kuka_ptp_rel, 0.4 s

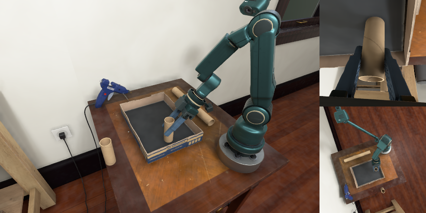R joints 15 9 138 81 23 -116, 265 17 670, 53 26 -81, -45 89 -1, 33. Camera 156 452 1108, 24 -76 -60, -95 -30 1

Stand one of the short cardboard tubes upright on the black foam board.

PTP_REL {A1 0.18, A2 0.13, A3 0.10, A4 0.61, A5 0.07, A6 -0.86}
GRIP(61.9)
